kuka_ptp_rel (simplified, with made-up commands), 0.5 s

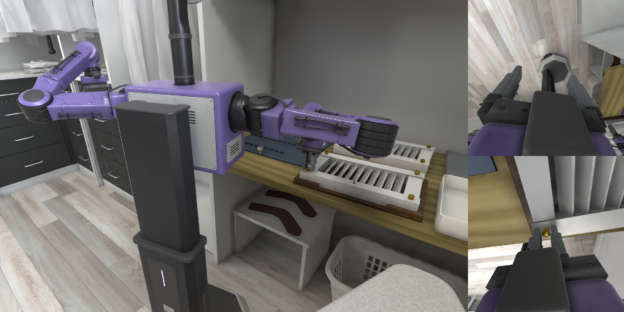R joints 108 100 61 137 -68 -102 81, 330 -354 70, 0 0 -100, -20 -98 0, 22. L joints 90 141 121 125 -7 -153 103, 147 535 290, 0 0 -100, 77 -64 0, 94. Torso joints 810. Base. Camera -625 -489 528, 82 40 -40, 43 -90 -2

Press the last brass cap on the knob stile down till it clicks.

R: PTP_REL {A1 0.52, A2 0.18, A3 1.15, A4 0.29, A5 1.95, A6 -1.75, A7 0.81}
